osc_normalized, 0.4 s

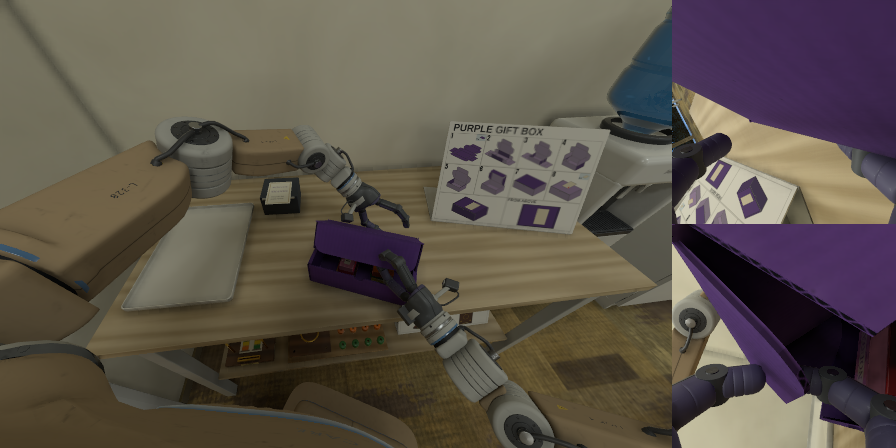R 400 36 134, 61 79 13, 19 1 -98, 9, tips 0 -19 129, 0 6 133. L 536 25 94, 1 -74 -67, 17 66 -73, 70, tips 0 44 147, 0 -43 146. Base. Head 19 45. Camera 104 27 518, 66 23 -71, 33 -94 0

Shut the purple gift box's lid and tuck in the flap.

[-0.017, -0.008, -0.034, -0.009, 0.131, 0.017, 0.24, 0.000, -0.090, 0.015, 0.000, 0.135, -0.029, -0.038, 0.034, 0.010, -0.063, -0.174, -0.302, -0.11, 0.000, -0.007, -0.020, 0.000, 0.005, -0.007, 0.000, 0.000, 0.000, 0.000, 0.000]
